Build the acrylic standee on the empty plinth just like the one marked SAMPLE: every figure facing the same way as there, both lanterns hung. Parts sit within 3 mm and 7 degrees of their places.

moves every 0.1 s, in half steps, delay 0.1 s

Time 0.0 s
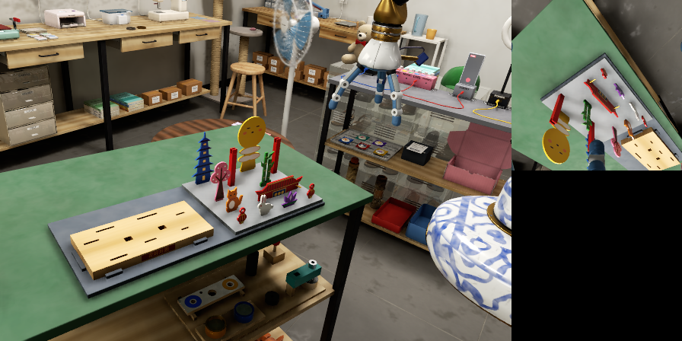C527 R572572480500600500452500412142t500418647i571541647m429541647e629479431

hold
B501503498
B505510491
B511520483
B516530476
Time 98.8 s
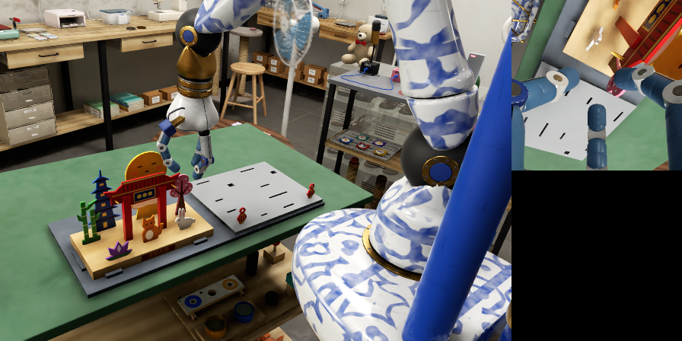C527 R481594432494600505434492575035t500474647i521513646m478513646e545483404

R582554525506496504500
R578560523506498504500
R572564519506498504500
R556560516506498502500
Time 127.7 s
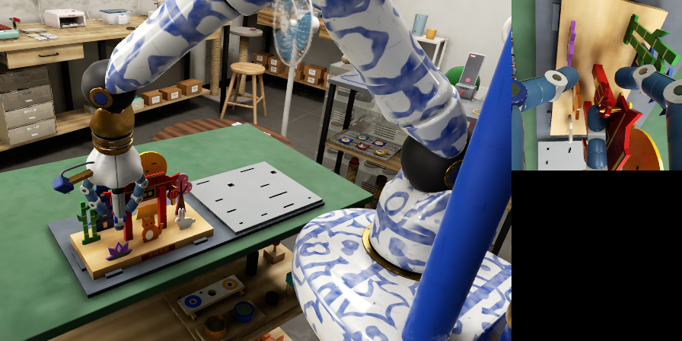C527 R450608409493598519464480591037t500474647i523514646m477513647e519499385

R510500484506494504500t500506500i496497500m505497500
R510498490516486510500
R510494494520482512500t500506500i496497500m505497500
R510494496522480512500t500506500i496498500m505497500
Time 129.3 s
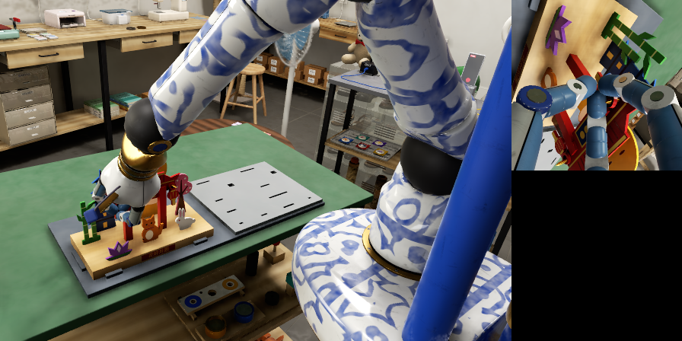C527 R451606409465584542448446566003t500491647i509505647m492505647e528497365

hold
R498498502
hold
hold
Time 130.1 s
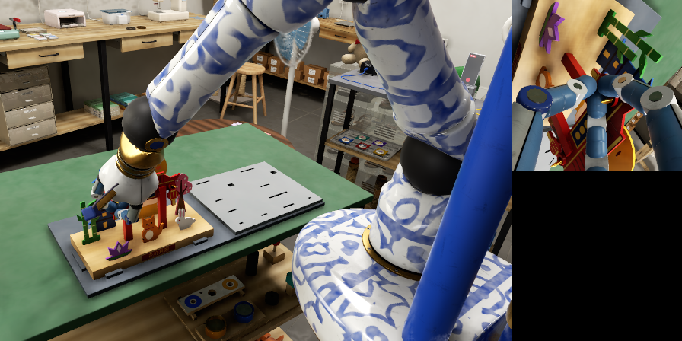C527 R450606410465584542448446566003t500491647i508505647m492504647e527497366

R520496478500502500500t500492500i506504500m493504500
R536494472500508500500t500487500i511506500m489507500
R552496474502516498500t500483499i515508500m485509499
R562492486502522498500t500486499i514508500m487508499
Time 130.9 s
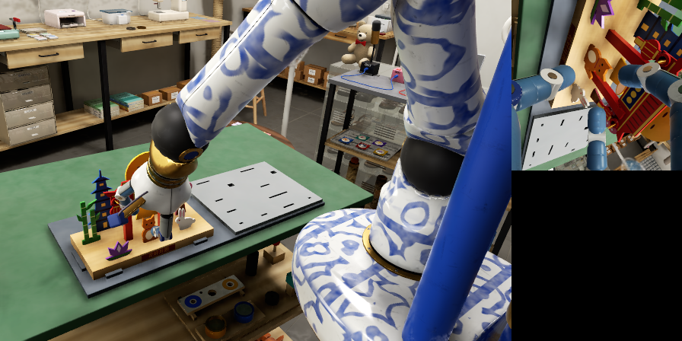C527 R468604404473584547459446573044t500470647i526515646m475515647e539493358

hold
hold
hold
hold
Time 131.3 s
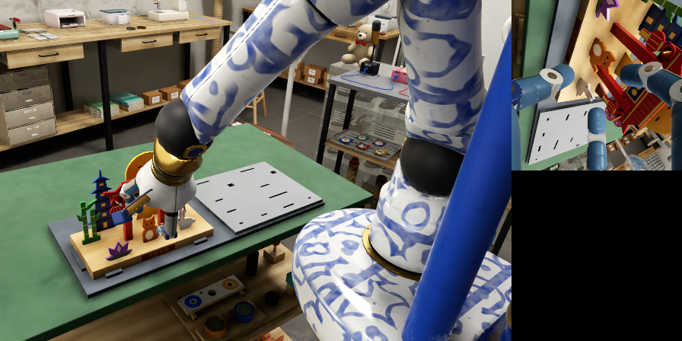C527 R469603403474584548460446574045t500470647i527515646m474515647e540492358

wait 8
R502500500
hold
R500500500
hold
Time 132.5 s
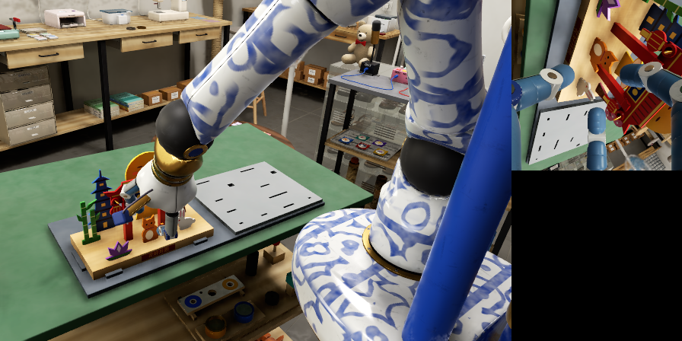C527 R469603403475584548460446574045t500470647i527515646m474515647e540492358

done
